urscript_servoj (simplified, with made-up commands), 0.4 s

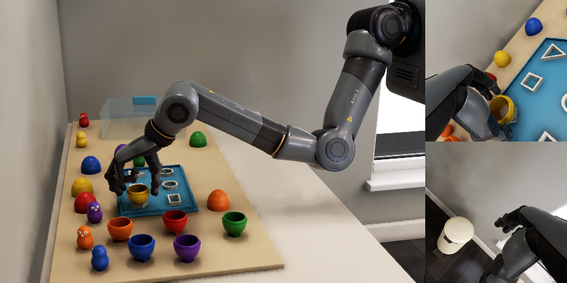R joints 4 0 -18 144 -11 -111 12, 428 -183 991, 0 0 -100, 100 0 0, 96, tips 17 -13 122, 29 106 123, 6 107 125, -18 107 121. L joints -15 25 76 98 30 -81 -9, 108 772 882, 1 -1 -100, -51 -86 0, 58, tips 17 -9 124, 27 -83 125, 6 -84 125, -13 -40 65. Torso joints 651. Base. Camera -968 1015 1386, 88 -34 -34, -36 -93 -1
right: servoj([0.0613, 0.0019, -0.3144, 2.5117, -0.1935, -1.9433, 0.2100])
right: rq_move(0)
right: set_thumb([0.017, -0.013, 0.122])
right: set_index([0.029, 0.106, 0.123])
right: set_middle([0.006, 0.107, 0.125])
right: set_ring([-0.018, 0.107, 0.121])
left: servoj([-0.2691, 0.4339, 1.3203, 1.7075, 0.5261, -1.4137, -0.1649])
left: rq_move(102)
left: set_thumb([0.017, -0.009, 0.124])
left: set_index([0.027, -0.083, 0.125])
left: set_middle([0.006, -0.084, 0.125])
left: set_ring([-0.013, -0.040, 0.065])
set_torso([0.651])
set_base([0.000, 0.000, 0.0000])

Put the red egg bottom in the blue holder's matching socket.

right: servoj([0.0609, 0.0021, -0.3153, 2.5122, -0.1941, -1.9435, 0.2102])
right: set_index([0.029, 0.106, 0.124])
left: servoj([-0.3099, 0.4271, 1.4035, 1.8270, 0.4807, -1.5262, -0.0486])
left: rq_move(103)
left: set_thumb([0.017, -0.010, 0.124])
left: set_index([0.027, -0.083, 0.124])
set_base([0.000, 0.000, 0.0001])
